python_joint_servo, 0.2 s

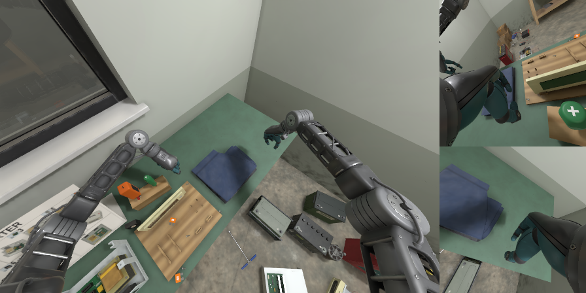R joints 72 22 -80 50 83 -65 -25, 672 -171 181, -20 -24 -95, 61 73 -32, 17, tips 15 24 124, 15 69 125, 7 44 74, -10 41 66. L joints 16 45 -17 96 84 -92 -81, 440 291 163, 0 0 -100, 19 98 0, 15, tips 17 -26 106, 17 -68 108, 6 -44 74, -10 -40 66. Torso joints 479. Base. Head 11 59. Camera 227 13 828, 51 10 -86, 20 -98 0
right.servo_j([1.250, 0.383, -1.390, 0.865, 1.445, -1.127, -0.440])
right.gripper.move(0.017)
right.move_thumb(0.015, 0.024, 0.124)
right.move_index(0.015, 0.069, 0.125)
right.move_middle(0.007, 0.044, 0.074)
right.move_ring(-0.010, 0.041, 0.066)
left.servo_j([0.275, 0.784, -0.303, 1.677, 1.474, -1.614, -1.414])
left.gripper.move(0.015)
left.move_thumb(0.017, -0.026, 0.106)
left.move_index(0.017, -0.068, 0.108)
left.move_middle(0.006, -0.044, 0.074)
left.move_ring(-0.010, -0.040, 0.066)
torso.move(0.479)
base.move(0.000, 0.000, 0.000)
head.move(0.199, 1.028)

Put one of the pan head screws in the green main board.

right.move_thumb(0.015, 0.025, 0.124)
right.move_ring(-0.010, 0.041, 0.065)
left.servo_j([0.331, 0.731, -0.396, 1.598, 1.442, -1.654, -1.556])
left.move_middle(0.006, -0.044, 0.075)
head.move(0.200, 1.028)
